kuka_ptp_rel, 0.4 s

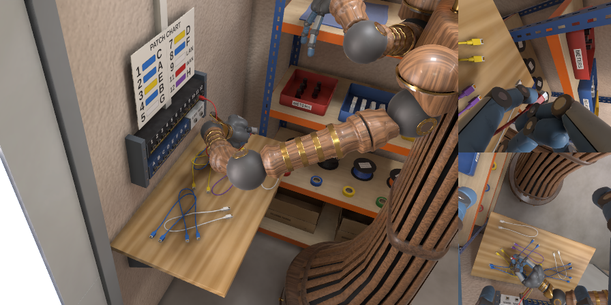R joints -73 103 58 137 -131 -112 -138, 355 -165 592, -19 15 -97, 43 90 5, 195, tips 0 -110 179, 109 0 179, 0 109 179, -109 0 179. L joints 33 70 -112 86 -41 44 -60, 592 -105 171, -29 -81 -50, 35 -58 74, 0, tips 0 -20 149, 9 2 178, 0 24 109, -17 -4 180. Torso joints 492. Base. Camera 266 1226 1254, 22 -72 -66, -94 -34 5

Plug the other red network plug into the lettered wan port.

L: PTP_REL {A1 5.51, A2 -3.95, A3 1.12, A4 1.44, A5 5.27, A6 -3.26, A7 5.23}
